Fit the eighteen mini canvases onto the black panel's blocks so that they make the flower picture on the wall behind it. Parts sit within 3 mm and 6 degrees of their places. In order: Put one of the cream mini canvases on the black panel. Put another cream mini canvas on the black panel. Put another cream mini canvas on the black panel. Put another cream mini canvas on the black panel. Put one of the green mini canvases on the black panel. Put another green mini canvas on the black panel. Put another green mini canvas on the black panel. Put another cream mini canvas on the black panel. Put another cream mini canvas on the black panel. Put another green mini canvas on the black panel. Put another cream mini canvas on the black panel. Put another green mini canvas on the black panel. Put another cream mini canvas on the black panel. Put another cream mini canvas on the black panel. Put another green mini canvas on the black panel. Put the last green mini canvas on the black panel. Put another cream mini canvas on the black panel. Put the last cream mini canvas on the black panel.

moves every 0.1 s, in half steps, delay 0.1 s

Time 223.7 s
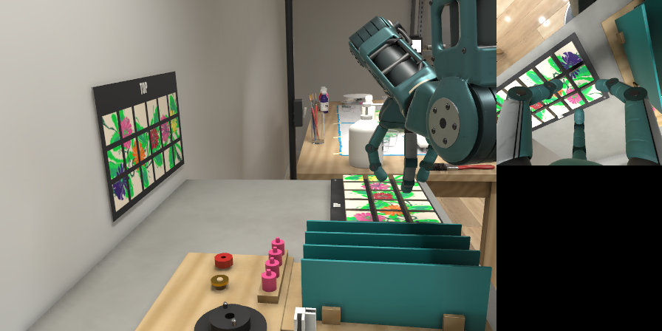C515 R563557430499600502405500469060t500462652i533519652m467519652e559521361

R486480499
R496492500498500500500
hold
hold
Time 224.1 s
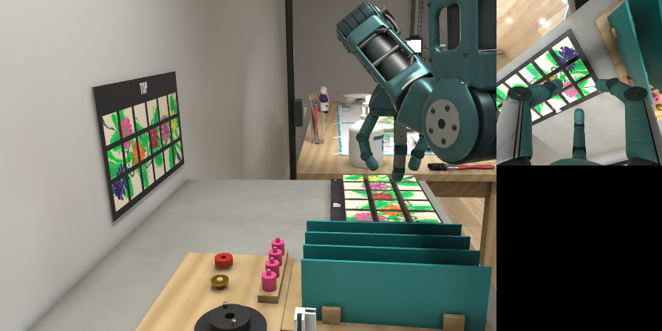C515 R560553429500600500405500469060t500462652i533519652m467519652e560522365

hold
hold
hold
hold
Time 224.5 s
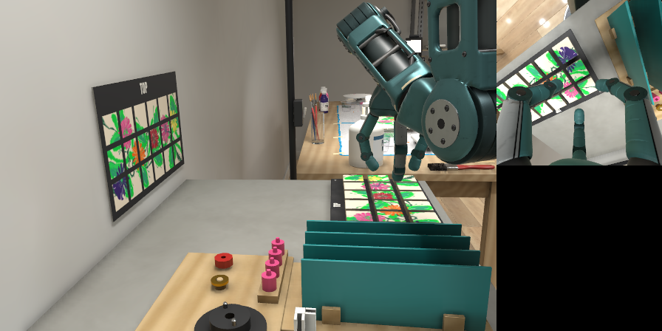C515 R560553429500600500405500469060t500462652i533519652m467519652e560522366

hold
hold
hold
